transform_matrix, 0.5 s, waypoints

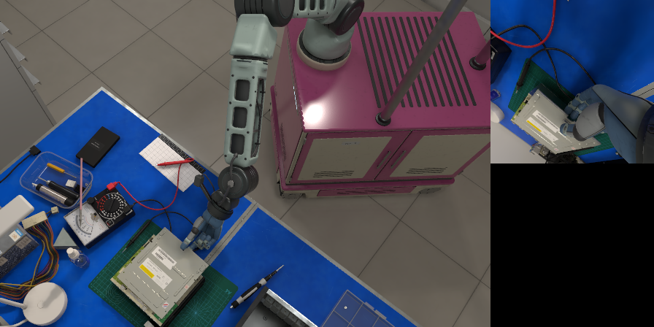R 742 659 48, 69 72 -8, -5 -7 -100, 17, tips 13 25 105, 20 54 106, 5 54 105, -9 34 53, -18 33 47. Camera 679 962 1098, -8 -45 -89, -100 7 6
matrix: 0.724 -0.048 0.688 0.742 -0.689 -0.067 0.721 0.659 0.011 -0.997 -0.081 0.048; gripper: 0.017; thumb: 0.013 0.025 0.105; index: 0.020 0.054 0.106; middle: 0.005 0.054 0.105; ring: -0.009 0.034 0.053; little: -0.018 0.033 0.047

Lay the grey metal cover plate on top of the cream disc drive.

matrix: 0.724 -0.047 0.688 0.694 -0.689 -0.067 0.721 0.606 0.012 -0.997 -0.081 0.081; gripper: 0.029; thumb: 0.013 0.019 0.105; index: 0.020 0.060 0.105; middle: 0.005 0.060 0.105; ring: -0.009 0.034 0.056; little: -0.018 0.033 0.048
